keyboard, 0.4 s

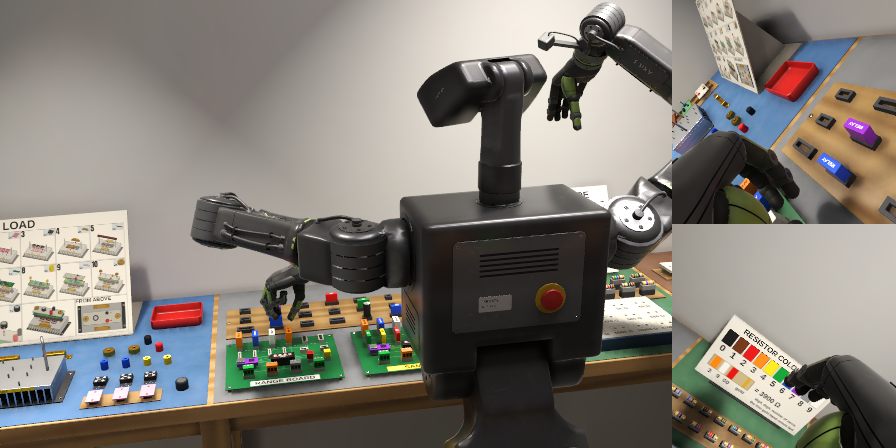R 464 284 1495, 0 100 0, -13 0 99, 96, tips 15 -12 123, 21 106 124, 4 106 125, -13 107 122, -28 104 102. L -149 689 1473, -12 99 1, 96 12 -25, 17, tips 14 -30 124, 23 -62 125, 4 -62 125, -10 -42 58, -22 -41 52. Base. Camera 753, -1 31 95, 100 5 0

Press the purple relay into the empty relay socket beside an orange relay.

R> a1 L> a16 w54 k1 e34 l2 z2 index 1 -1 0 middle 2 -1 0 ring 0 1 4 little 1 2 4
